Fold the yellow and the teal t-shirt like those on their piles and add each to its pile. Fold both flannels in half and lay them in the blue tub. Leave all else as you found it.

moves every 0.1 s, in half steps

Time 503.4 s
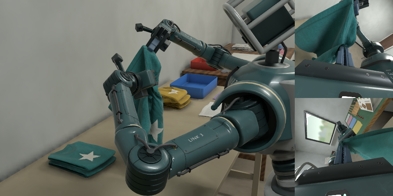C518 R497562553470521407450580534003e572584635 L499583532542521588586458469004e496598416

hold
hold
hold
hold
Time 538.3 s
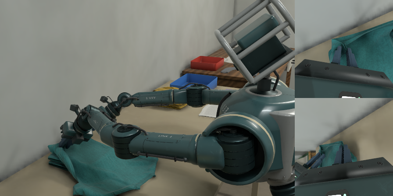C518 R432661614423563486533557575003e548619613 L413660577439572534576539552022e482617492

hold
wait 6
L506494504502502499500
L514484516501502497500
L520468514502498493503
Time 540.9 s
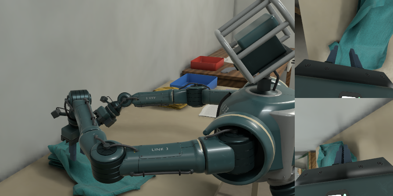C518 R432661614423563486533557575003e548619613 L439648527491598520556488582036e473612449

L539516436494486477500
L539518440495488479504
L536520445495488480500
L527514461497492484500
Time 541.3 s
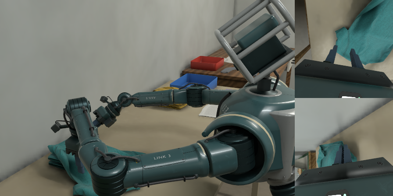C518 R432661614423563486533557575003e548619613 L447651514505599516545483588040e475615439

L513506483
hold
L501502502500500500500
L500502500
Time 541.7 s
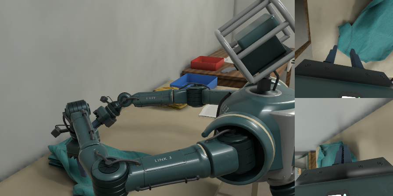C518 R432661614423563486533557575003e548619613 L449652512508598516543482588040e475615437

hold
hold
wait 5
L499518498507500496500
L500534494513498494497
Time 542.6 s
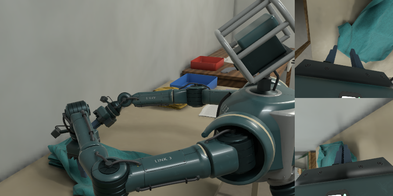C518 R432661614423563486533557575003e548619613 L449653512509598518543480588040e475616436

L501546491518498492500e512520466
L502548495520500491500
L504550499518500490500
L504550501516498492500
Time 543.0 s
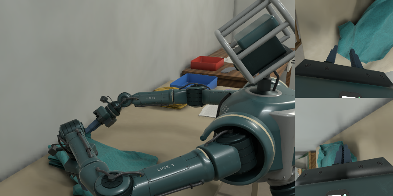C518 R432661614423563486533557575003e548620613 L449664511515594530541466585037e478622430

L506548504514498493500
L506540504511500494500
L501524504
L501508502502500499500
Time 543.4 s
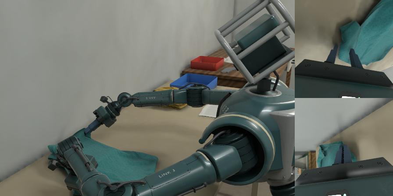C518 R432661614423563486533557575003e548619613 L450672512519591538539458582037e480626427

hold
hold
L500500500500500500493
L501500502500500500485
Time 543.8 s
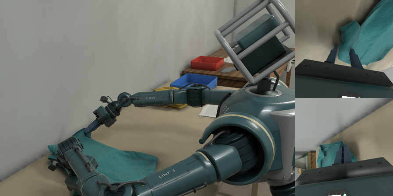C518 R432661614423563486533557575003e548619613 L450672512519591538539458582035e480627427

hold
L501500502500500500490
hold
L501500502500500500492
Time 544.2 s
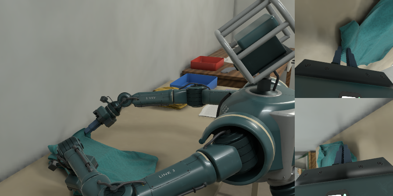C518 R432661614423563486533557575003e548619613 L450672512519591538539458582016e480627428

hold
L503502501
L503502501501500502495
hold
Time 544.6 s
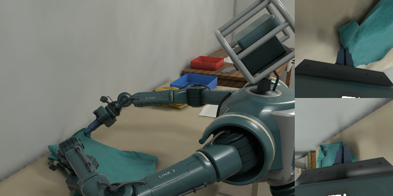C518 R432661614423563486533557575003e548619613 L451672512518591538539458582003e480627428

L500500500
hold
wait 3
L501488502
L501476504
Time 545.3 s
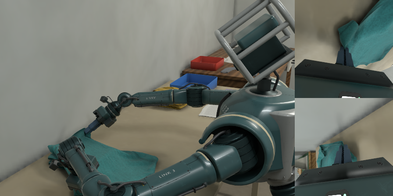C518 R432661614423563486533557575003e548620613 L451672512518591538539458582003e480626427

L503470508497502499500
L503470509
L505468513496500501500
L507466514493500504500
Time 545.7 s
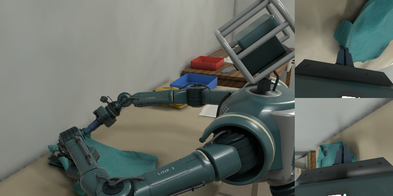C518 R432661614423563486533557575003e548619613 L452665514518591536540459582003e479624430

L510468518489500506500
L512470521487500506500
L515474526487500506500
L516478528487500506500
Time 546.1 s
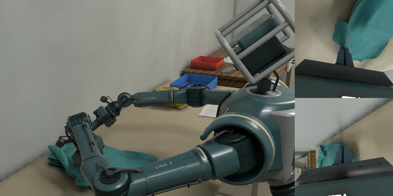C518 R432661614423563486533557575003e548619613 L454658519514595529541468585003e476621436

L515482531487500506500
L515484533486500507500
L517490532486500507500
L518492534486502507500
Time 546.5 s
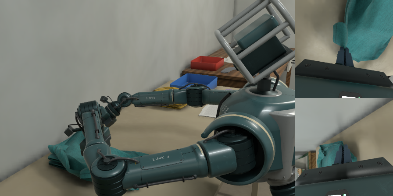C518 R432661614423563486533557575003e548619613 L458655526509598519542479588003e474618445

L517496532486502507500
L517498530486500507500e495480548
L514502529486500507500
L514506527486500507500
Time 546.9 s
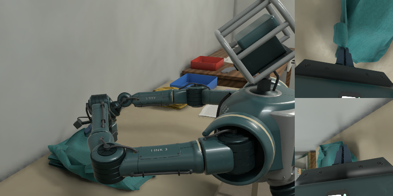C518 R432661614423563486533557575003e548620613 L461655533504600508544491590003e473614456

L510510524487500506500
L509510520487500506500
L506506513
hold
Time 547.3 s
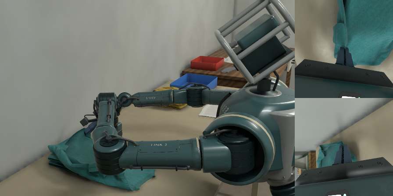C518 R432661614423563486533557575003e548619613 L463656537500600499544500590003e473613464

hold
hold
hold
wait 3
L504504507495500504500
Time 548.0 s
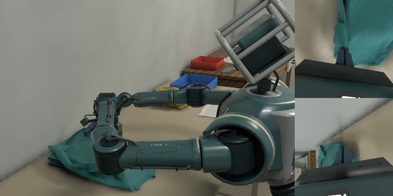C518 R432661614423563486533557575003e548620613 L463656537500600500544500590003e473613464

L510510516491500505500
L512514523487500506500
L512518523487500506500
L512520523488500508500
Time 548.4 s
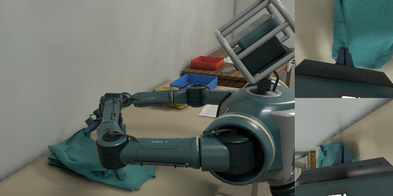C518 R432661614423563486533557575003e548620613 L465659541496600492543509590003e474613472

L512522523488500508500
L510524522487500506500
L509524520487500506500
L508524518489500506500
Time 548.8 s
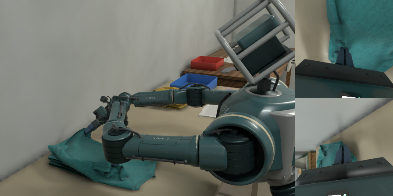C518 R432661614423563486533557575003e548619613 L467664546491598482543520588003e477614481

L507520514491500505500
L504512507
L503504501498500501500
hold
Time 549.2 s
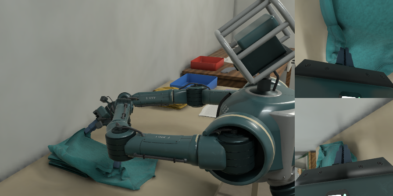C518 R432661614423563486533557575003e548620613 L468667548489597478542524587003e479615485

L500500500
L500500500500500500519
hold
hold
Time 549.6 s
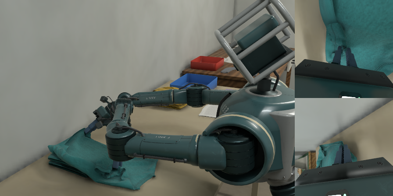C518 R432661614423563486533557575003e548620613 L468667548489597478542524587020e479615485

hold
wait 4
L501496502
L501484508501500497500
L503470514505500496505
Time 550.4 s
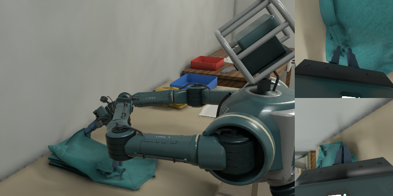C518 R432661614423563486533557575003e548620613 L469666548490597479542524587022e479614485

L499458511509500495500
L491452503511500494507
L476452498513500495500
L466456495516500497503e487474468
